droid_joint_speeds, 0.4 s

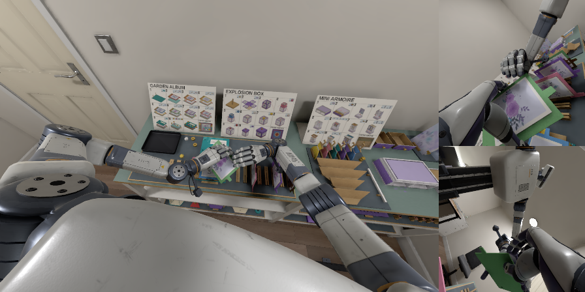R joints 44 1 -52 33 131 -112 -138, 425 64 211, -44 83 -36, -59 4 81, 23, tips 15 27 124, 21 65 126, 4 64 125, -13 62 122, -28 63 109. L joints 43 62 -100 121 -56 -39 107, 432 137 171, 51 -26 -82, -65 51 -57, 96, tips 15 19 118, 21 -114 119, 4 -113 121, -12 -111 119, -28 -107 100. Torso joints 821. Base. Head 21 55. Camera 118 26 772, 54 20 -82, 36 -93 0

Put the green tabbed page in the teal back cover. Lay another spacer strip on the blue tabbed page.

[-0.15, 0.70, 0.03, 1.06, -0.03, 0.64, 0.52, 0.78, 0.002, 0.012, 0.003, 0.000, 0.000, 0.000, 0.000, 0.000, 0.000, 0.000, 0.000, 0.000, 0.002, 0.005, 0.000, -0.08, -0.07, 0.01, -0.04, 0.47, -0.27, -0.09, 0.00, 0.000, 0.000, 0.000, 0.000, 0.000, 0.000, 0.000, 0.000, 0.000, 0.000, 0.000, 0.000, 0.000, 0.000, 0.000, -0.002, 0.000, 0.000, 0.000, 0.00, 0.00]
